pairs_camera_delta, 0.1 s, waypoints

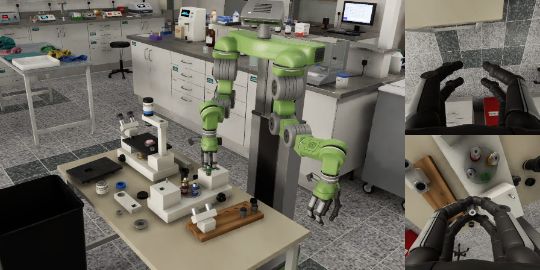R 27 138 1685, -1 92 39, -17 -38 91, 0, tips 19 -4 146, 18 5 146, -18 4 146, -18 -5 146. L 424 290 1377, -2 92 39, 84 -19 50, 35, tips 18 25 147, 18 -25 147, -18 -25 147, -18 25 147. Base. Camera 976, 2 -92 -39

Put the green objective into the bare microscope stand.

R: position x=-27 y=+3 z=+25 rotation rx=+0.8 ry=-30.4 rz=-12.5 thumb thumb_x=+0 thumb_y=+31 thumb_z=-23 index index_x=+0 index_y=-44 index_z=-38 middle middle_x=+0 middle_y=-44 middle_z=-37 ring ring_x=+0 ring_y=+45 ring_z=-38 | L: position x=+0 y=+0 z=+0 rotation rx=+0.2 ry=-0.6 rz=-0.3 thumb thumb_x=+0 thumb_y=+0 thumb_z=+0 index index_x=+0 index_y=+0 index_z=+0 middle middle_x=+0 middle_y=+0 middle_z=+0 ring ring_x=+0 ring_y=+0 ring_z=+0 | base forward=+0 left=+0 turn_left=+0.0
